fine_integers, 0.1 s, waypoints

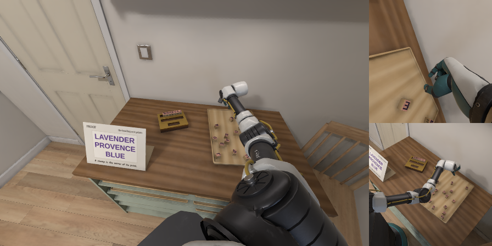R 442 -758 930, -10 -32 -94, 95 -31 0, 12, tips 15 27 124, 15 66 125, 6 43 75, -10 41 66, -21 39 59. Base. Head -40 42. Camera 68 -60 1470, 55 -47 -69, -64 -77 1
44181,-75812,92985,23559,17040,-4111,1234,1514,2747,12405,1519,6642,12516,622,4320,7465,-999,4056,6561,-2142,3916,5928,0,0,0,-6981,7404

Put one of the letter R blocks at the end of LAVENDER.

44087,-75946,92898,23563,17042,-4112,1182,1526,2727,12408,1480,6682,12504,615,4314,7468,-1007,4047,6492,-2088,3938,5877,-3635,-3362,-414,-6953,7387
